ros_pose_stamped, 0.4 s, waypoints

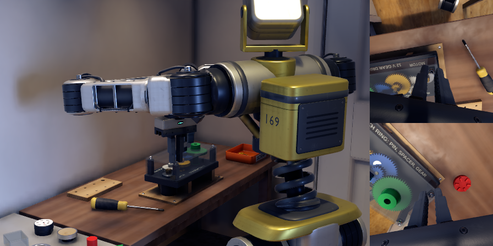R 511 -65 126, 0 0 -100, 99 -12 0, 13. L 345 82 128, 0 0 -100, -4 100 0, 13. Base. Camera -969 861 600, 83 -51 -24, -52 -85 0
right_pose: {position: {x: 0.5113, y: -0.0647, z: 0.1260}, orientation: {x: -0.749, y: -0.663, z: 0.002, w: 0.000}}
right_gripper: {position: 0.0127}
left_pose: {position: {x: 0.3454, y: 0.0819, z: 0.1277}, orientation: {x: 0.020, y: -1.000, z: 0.000, w: 0.000}}
left_gripper: {position: 0.0127}
base: {forward: 0.0000, left: 0.0000, turn_left: 0.000}

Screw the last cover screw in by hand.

right_pose: {position: {x: 0.5112, y: -0.0649, z: 0.1263}, orientation: {x: -0.749, y: -0.663, z: 0.002, w: 0.000}}
left_pose: {position: {x: 0.3457, y: 0.0822, z: 0.1278}, orientation: {x: 0.480, y: -0.877, z: 0.000, w: 0.000}}
base: {forward: 0.0000, left: 0.0001, turn_left: 0.000}
